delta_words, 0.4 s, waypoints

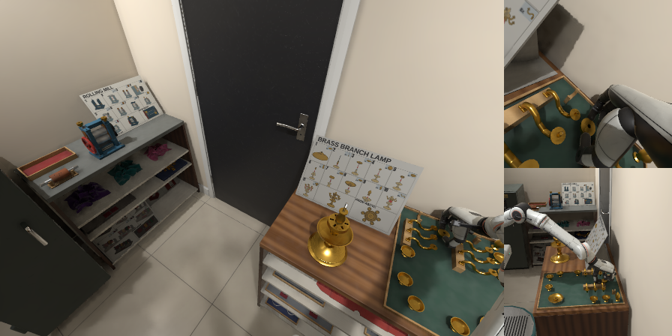R 774 794 482, 1 100 2, 36 -2 93, 17, tips 24 38 154, 25 91 156, 9 61 99, -14 57 89, -30 57 80. Base. Camera 1591, 0 67 75, 100 0 0

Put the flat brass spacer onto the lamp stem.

R left 17 up 75 near 8 tipaway 0 close 15t501507498i501494497m500500494r500501495l500501496 B500500500
